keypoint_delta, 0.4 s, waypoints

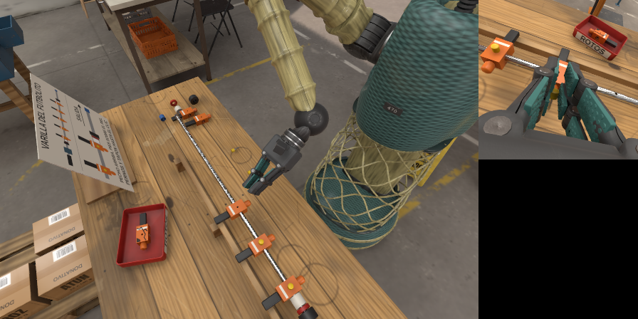R 14 584 356, -66 55 -52, -60 4 80, 11. Base. Camera 734, -4 79 61, 100 4 0

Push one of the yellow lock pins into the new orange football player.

R493531498476430482480429472 B500500500
